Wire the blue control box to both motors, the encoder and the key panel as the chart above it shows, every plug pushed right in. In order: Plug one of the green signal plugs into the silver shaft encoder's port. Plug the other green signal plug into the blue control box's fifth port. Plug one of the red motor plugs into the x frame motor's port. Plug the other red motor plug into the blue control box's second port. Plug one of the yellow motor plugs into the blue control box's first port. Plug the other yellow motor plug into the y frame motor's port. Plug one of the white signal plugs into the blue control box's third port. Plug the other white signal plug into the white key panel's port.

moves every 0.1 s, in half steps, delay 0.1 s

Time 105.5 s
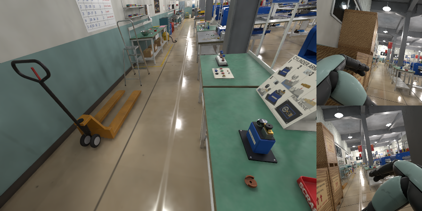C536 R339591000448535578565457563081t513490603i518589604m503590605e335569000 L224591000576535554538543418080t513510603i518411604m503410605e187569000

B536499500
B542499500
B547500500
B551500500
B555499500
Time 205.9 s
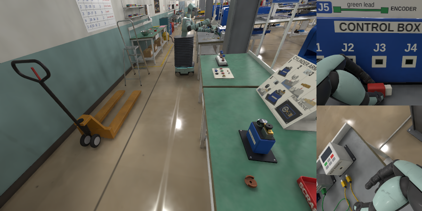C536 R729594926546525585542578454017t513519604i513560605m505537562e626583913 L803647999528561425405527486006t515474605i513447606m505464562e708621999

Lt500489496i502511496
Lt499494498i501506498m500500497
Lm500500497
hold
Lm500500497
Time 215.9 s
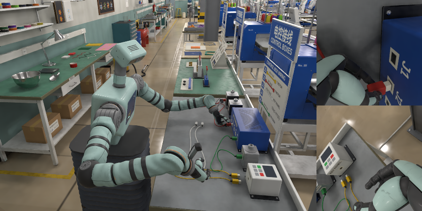C525 R539649433541525588545578457017t513519604i513560605m505537562e438638413 L606692587556503417504400499004t514472604i514449605m506463553e509678631

L506496500
hold
L503496500
hold
hold
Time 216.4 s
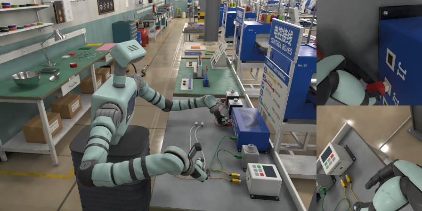C525 R539649433541525588545578457017t513519604i513560605m505537562e438638413 L607692587556503417504400499003t513472604i514449605m506463553e510677631

L504496499
L507494499t505476490i504523490
L510494499t506469483i506530483
L514494498t506469483
L516494497t506468483i507532482
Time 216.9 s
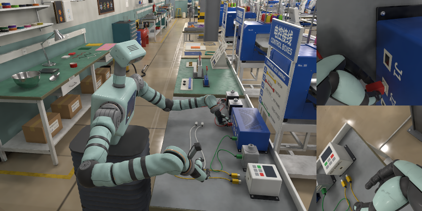C525 R539649433541525588545578457017t513519604i513560605m505537562e438638413 L608692587556503417504400499002t513471603i513449605m506463553e511676630

L516494497t506469483
hold
L509494498500498497500t505470483i507533481
hold
hold
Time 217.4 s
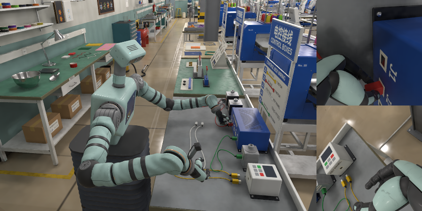C525 R539648433541525588545578457017t513519604i513560605m505537562e438638413 L610692587557503418504400499001t511469603i513448605m506463553e512675629

L499498499
L489498499
L490498501
hold
hold
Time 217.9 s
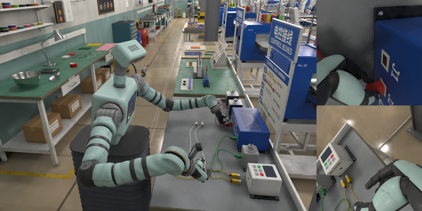C525 R540649433541525588545578457017t513519604i513560605m505537562e438638413 L609692587557503418504400499002t513470603i513448605m506463553e511676630

Rt500502500i500498500 Lt503476489i505526487
Rt500503500i500497500 Lt501491497i501510497
Rt501515497i502486497m500500498 Lt500501500i500499500
Rt499500500i500499500m500499500 Lt500501500
Rt500512497i501488497m500500499 Lt499501500i500498500
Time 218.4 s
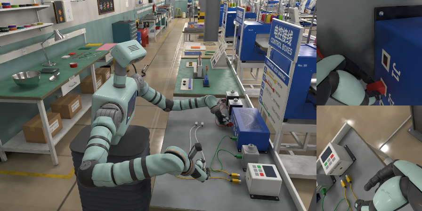C525 R540649433541525588545578457011t513523604i513556605m505537562e438638413 L609692587557503418503400499004t513471604i513447605m506463553e511676630

Rt499494502i498505502m500500501 Lt499502500i500498500
Ri499504501 Lt499503500i500497500
hold
Lt500504500i500498500m500501503
Rt500499500 L496496514t501506501i500497500m500501506
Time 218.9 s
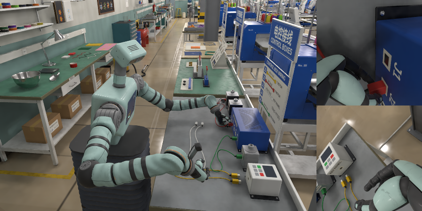C525 R539649433541525588545578457011t512523605i513556605m505537562e438638413 L609692587557503418504400499009t512475604i513443605m506463553e511676630

L493494528m500502506
L486490536500502500500m499500505e492500515
L481480538501502499500t500502500m499499504
L465460536503506495500
L451436535506510489500m500500502
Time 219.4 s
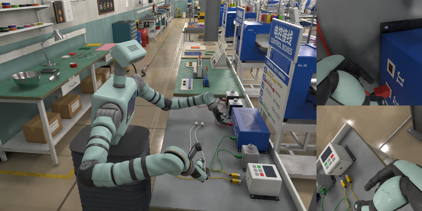C525 R539649433541525588545578457012t512522605i513557605m505537562e438638413 L606690594556503417503400498016t513480605i513440605m505464560e508677635

L439424540511516485500
L435420550515520481500m500500501e466478564
L442430552517522480500e469474559
L450442552517524480500e474470552
L457448551516524478500
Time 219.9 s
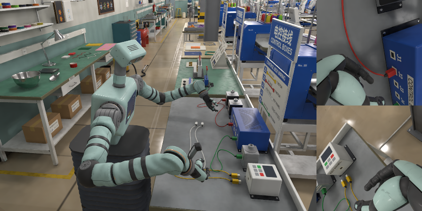C525 R539649433541525588545578457012t512522605i513557605m505537562e438638413 L589671606543507410486402485016t513481604i513440605m505464562e499673651

L460450551517524477500
L459450550518524478500
L457450551517524480500
L457450551516522478500
L460452549516522478500
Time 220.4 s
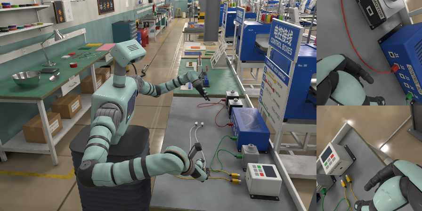C525 R539649433541525588545578457012t512522605i513557605m505537562e438638413 L578658620526516405462411475016t513481604i513440605m505463562e491663664

L465456545515520481500
L469462538512518484500e483474520
L478472527509514489500e489484512
L486482518506508492500
L493490507
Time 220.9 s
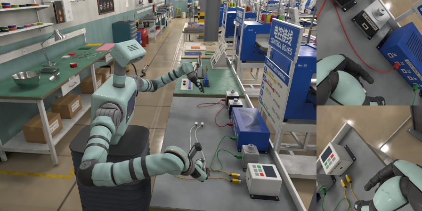C525 R539649433541525588545578457012t512522605i513557605m505537562e438638413 L569649630514525404445421472016t513481604i513440605m505463562e485655672

hold
hold
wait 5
B499504502
B495515509
B489529518
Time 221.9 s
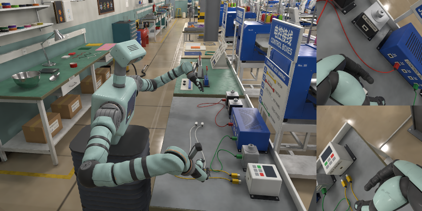C525 R540649434541524588545579458012t512522605i513557605m505537562e438638414 L569648632514525404444422471016t513481604i513440605m505463562e484655673

B484541526
R493488517 B481548530
L495500510 B481549531
B483543528
B487533521
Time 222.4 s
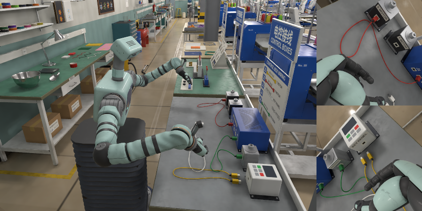C525 R544648469532525591549578461012t512522605i513557605m505537562e445637438 L554649668523524406447422467016t513481604i513440605m505463562e466655700

B493519512
B497510507
B499516511
B499531520
B498544528
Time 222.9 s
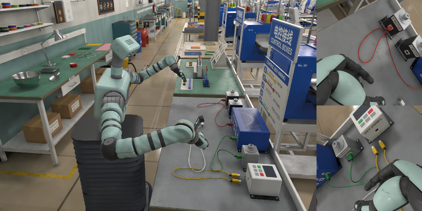C525 R548650486526523594551579466012t512522605i513557605m505537562e450638452 L545648686528526408450422462016t513481604i513440605m505463562e456655714

B497550532
B497550532
B498542528
B499528519
B500513509
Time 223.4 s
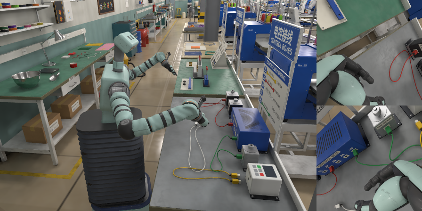C525 R555648531516526595555578470012t512522605i513557605m505537562e462638480 L530650729539524411454422459016t513481604i513440605m505463562e439655742

B502511508
R501500492 B507522516
B511536525
B514545531
B514548533
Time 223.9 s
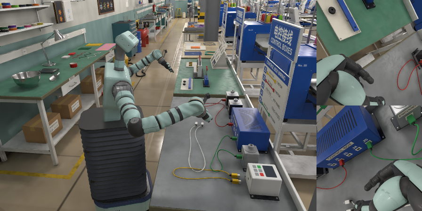C525 R561650543511523597556579475012t512522605i513557605m505537562e471637495 L526647740543526414456422455016t513481604i513440605m505463562e432655755

B513544531
B510533524
B506518513
hold
hold
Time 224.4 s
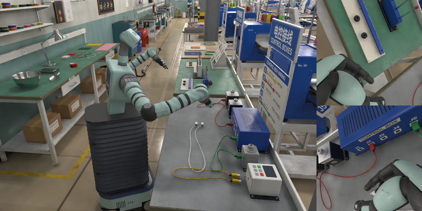C525 R569648582502525597559578479012t512522605i513557605m505537562e485638521 L515649774551525418460422452016t513481604i513440605m505463562e421655776

hold
hold
hold
hold
hold
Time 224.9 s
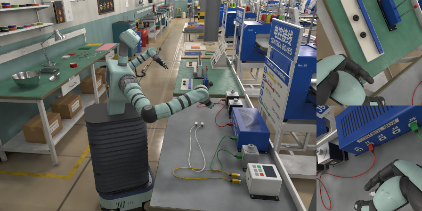C525 R570649581501525597559578479012t512522605i513557605m505537562e485638521 L516649773551525418461422452016t513481604i513440605m505463562e421655776

hold
hold
R503508495494504502500
R511530485485516508500
R521558466472530514500
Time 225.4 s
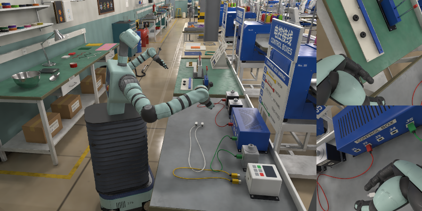C525 R570650580502526596558578477012t512522605i513557605m505537562e485637521 L516649773551525418461422452016t513481604i513440605m505463562e421655776

R526582439459542517500e503450497
R527592407448554514500e506430500
R521590370439560506500e501420501
R507574339434562497500e501412507
R489548318434558489500e498408513
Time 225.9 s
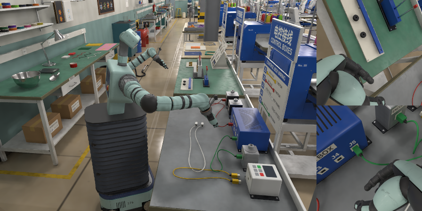C525 R579675554537566565525560424012t512522605i513557605m505537562e486623521 L516649773551525418461422452016t513481604i513440605m505463562e421655776

R468516312437550483500e490408516
R447490320444540482500e487416522
R432470333454534484500e484424522
R426456349463528488500e480436520
R426452374469522490500e482448519
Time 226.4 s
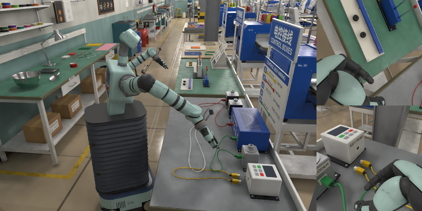C525 R570678509562578512497518402012t512522605i513557605m505537562e483598526 L516649773551525418461422452016t513481604i513440605m505463562e421655776

R434456401476518491500e483458517
R449464433485514495500e487472512
R470476463492508497500
R487488485496504498500
hold
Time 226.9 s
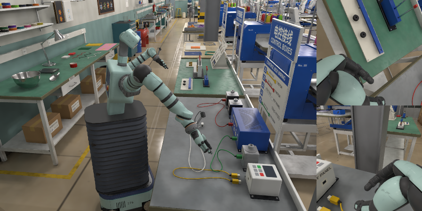C525 R556668485567573490484501401012t512522605i513557605m505537562e478587530 L516649773551525418461422452016t513481604i513440605m505463562e421655776

hold
R500500500
R511512498
R530528495
R556554491
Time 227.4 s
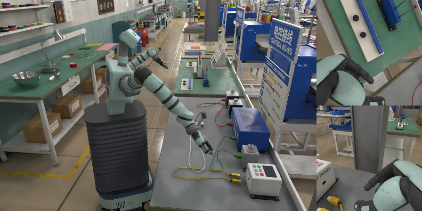C525 R558670484567573489483500401012t512522605i513557605m505537562e479589529 L516649773551525418461422452016t513481604i513440605m505463562e421655776

R576574489
R574578488
R561568491
R536544498
R513518499
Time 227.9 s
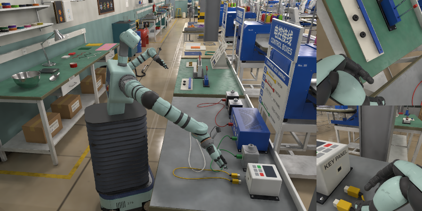C525 R575688481567574489483500401012t512522605i513557605m505537562e487618522 L516649773551525418461422452016t513481604i513440605m505463562e421655776

R501504501
hold
hold
hold
hold
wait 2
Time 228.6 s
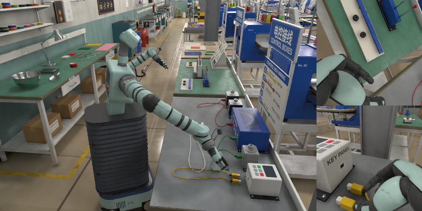C525 R577691482567573489483500401012t512522605i513557605m505537562e488623522 L516649773551525418461422452016t513481604i513440605m505463562e421655776

hold
R504498499
R511502498
R520508496
R527516495
R527522495
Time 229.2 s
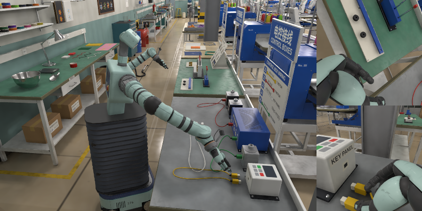C525 R580692481567573489483500401012t512522605i513557605m505537562e490626522 L516649773551525418461422452016t513481604i513440605m505463562e421655776

R521526497
R511526498
R501526499500500500500
R497518500
R497508500
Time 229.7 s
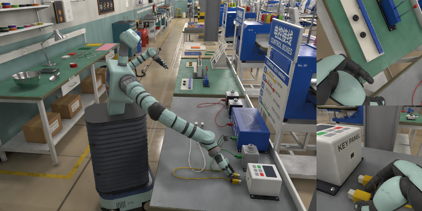C525 R585700480567574489484500401012t512522605i513557605m505537562e494636526 L516649773551525418461422452016t513481604i513440605m505463562e421655776

R499504501
hold
hold
Rt500503500i500498500
Rt500506500i500496500
Ri500496500
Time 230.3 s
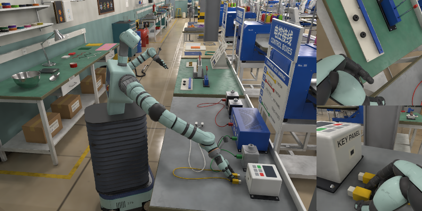C525 R585702480567573489484500401011t513523605i513556605m505537562e495638526 L516649773551525418461422452016t513481604i513440605m505463562e421655776

Rt500505500i500495500
Rt500505500i500495500
Rt501505499i501495499
Rt501513495i502488495m500500498
Rt502520491i503481491m500500497
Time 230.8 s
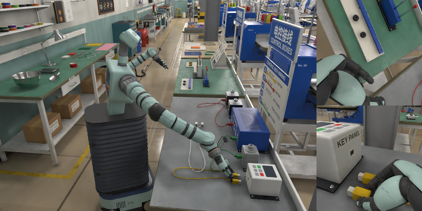C525 R585701480567573489483500401005t513527605i513552606m505537562e495638526 L516649773551525418461422452016t513481604i513440605m505463562e421655776

Rt502521491i503480491
Rm500500497
hold
Rm500500497
hold
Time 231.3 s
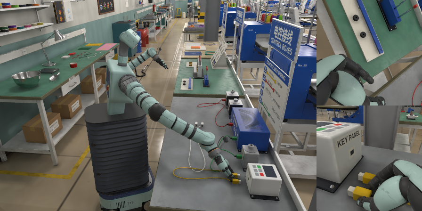C525 R585702480567573489483500401003t513529604i513551605m505537558e495638526 L516649773551525418461422452016t513481604i513440605m505463562e421655776

R497494500
R496482501m500500498
R494466502
R478444509501500499500
R462426517504500499500m500500498
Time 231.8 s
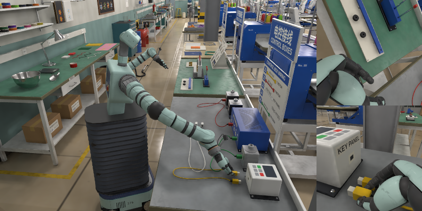C525 R584697480567573489483500401003t513529604i513551605m506537555e494635525 L516649773551525418461422452016t513481604i513440605m505463562e421655776

R450424537511500498500
R447434558520500498500
R460458575527500497500
R480480587531498496500
R499492589534498496500
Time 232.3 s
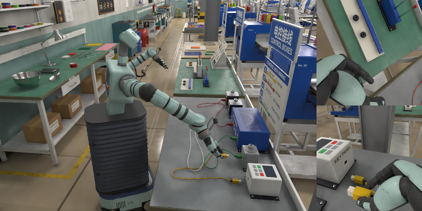C525 R573682492569572498483513402003t512529604i513551605m506537554e485609523 L515649773551525418461422452016t513481604i513440605m505463562e421655776

R511498589537500497500
R514498589537500497500
R514498589536498495500
R514496589536498495500
R514498589536500495500
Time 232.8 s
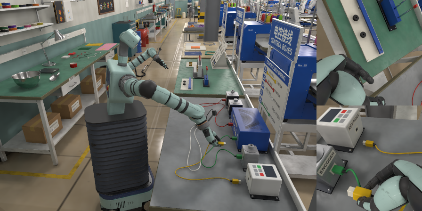C525 R576681520572565523485547413003t512529604i513551605m506537553e484605524 L516649773551525418461422452016t513481604i513440605m505463562e421655776

R516498590534500494500
R514498589534498494500
R514498589536498495500t504520492m500501499
R514500589536500495500
R514498589534500494500
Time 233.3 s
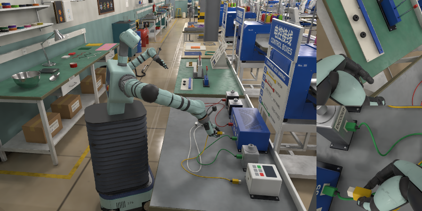C525 R581681545575551542487573433003t512529604i513551605m506538553e486610523 L516649773551525418461422452016t513481604i513440605m505463562e421655776

R514500589534498494500
R514500589534498494500
R516502587534500494500e522546504
R519506588534500494500
R523512589536500495500
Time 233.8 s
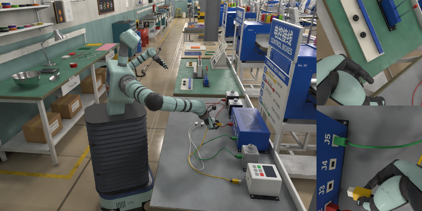C525 R586682570577531555492591460003t512529604i513551605m506538553e491622523 L516649773551525418461422452016t513481604i513440605m505463562e421655776

R531520587534500494500
R540528582534500494500
R548532575533500495500
R550532568527500495500
R545528551520500496500
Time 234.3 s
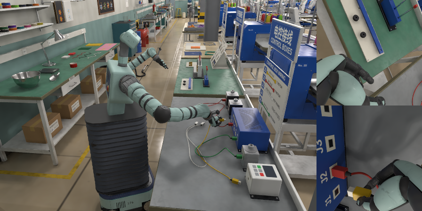C525 R597688593578509562496599490003t513529604i513551605m506538553e501643531 L516649773551525418461422452016t513481604i513440605m505463562e421655776

R538520531514500495500
R525512513509500498500
R513504502
hold
R500498497
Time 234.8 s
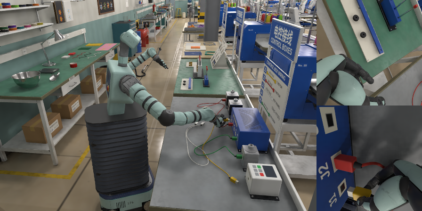C525 R605692600578502562498600500003t513529604i513551605m506538553e507653539 L516649773551525418461422452016t513481604i513440605m505463562e421655776

hold
hold
hold
hold
hold
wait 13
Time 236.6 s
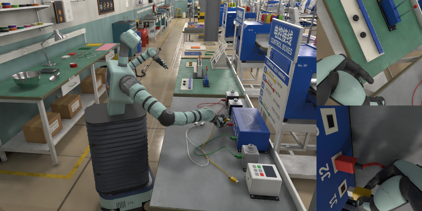C525 R605692599578502562498600500003t513529604i513551605m506538553e507653540 L516649773551525418461422452016t513481604i513440605m505463562e421655776

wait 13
R504498499500502500500
R511498498501504501500
R507498499501504501500
hold
R499496499
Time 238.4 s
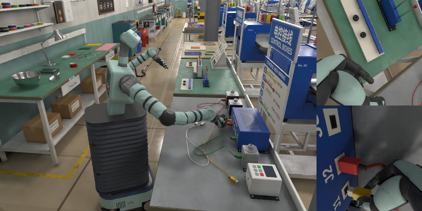C525 R607692599580502561497600500004t513529604i513551605m506538553e508654541 L516649773551525418461422452016t513481604i513440605m505463562e421655776

R499496499
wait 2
R501498499
R503498497
R504496499
R506496498
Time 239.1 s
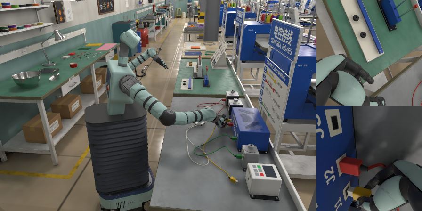C525 R607693599580502561497600500004t513529604i513551605m506538553e508654541 L516649773551525418461422452016t513481604i513440605m505463562e421655776

R507496499
R507496499
hold
R501498499
hold
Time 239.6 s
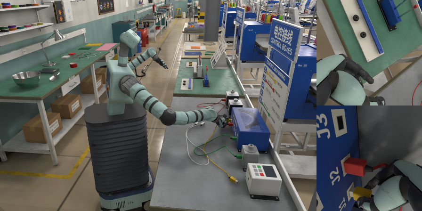C525 R609692599580502561497600500003t512529604i513551605m506538553e509654542 L516649773551525418461422452016t513481604i513440605m505463562e421655776

hold
R506496498t503524489i504477489
R511496498t505532483i506469483
R511496498t505533482i506468482
R514494498i506468481
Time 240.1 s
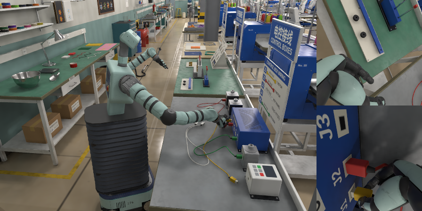C525 R610692599579502561497600500002t511530604i513551605m506538553e510654543 L515649773551525418460422452016t513481604i513440605m505463562e421655776

R519494497t507533482i507467481
R520494498
hold
hold
hold
R515494502
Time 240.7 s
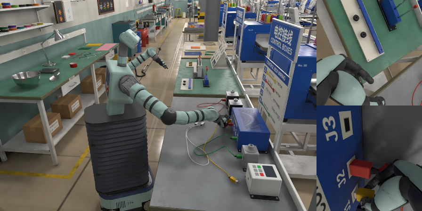C525 R611692598579502561497600501002t508531603i513552605m506538553e511654544 L515649773551525418460422452016t513481604i513440605m505463562e421655776

hold
hold
R517494501
R520494501
hold
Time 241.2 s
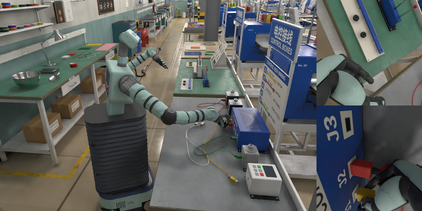C525 R611692598579502561496600501001t507531603i513552605m506538553e511654544 L515649773551525418460422452016t513481604i513440605m505463562e421655776

hold
hold
R518492503
R521492503
hold
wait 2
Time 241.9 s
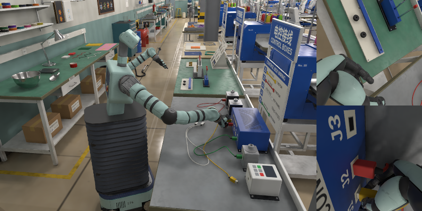C525 R612692598579503561496600501001t506531603i513552605m506538553e512654545 L515649773551525418460422452016t513481604i513440605m505463562e421655776

R507496502
R497498503
R497498503
hold
hold
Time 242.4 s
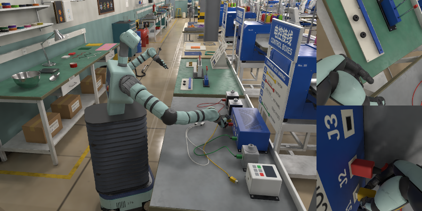C525 R611692598580502561497600500002t508531603i513552605m506538553e511654544 L516649773551525418461422452016t513481604i513440605m505463562e421655776

hold
R497496500
hold
hold
hold
